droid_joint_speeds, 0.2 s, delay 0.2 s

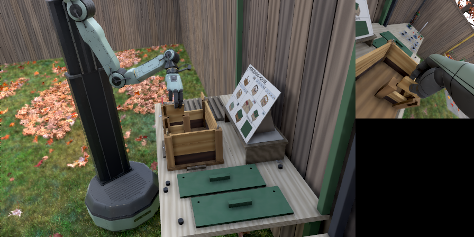R joints -44 13 102 -42 -104 59, 524 242 251, 1 -12 -99, 85 -51 7, 6, tips 20 44 148, 31 69 150, 9 69 149, -13 51 67. Torso joints 795. Base. Camera 1602 -486 897, -72 48 -49, 60 80 -9

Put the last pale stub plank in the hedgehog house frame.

[0.00, 0.03, -0.11, 0.01, 0.05, 0.05, 1.00, 0.000, 0.000, 0.000, 0.000, 0.000, 0.000, 0.000, 0.000, 0.000, 0.000, 0.000, 0.000, 0.000, 0.000, 0.000, 0.00]
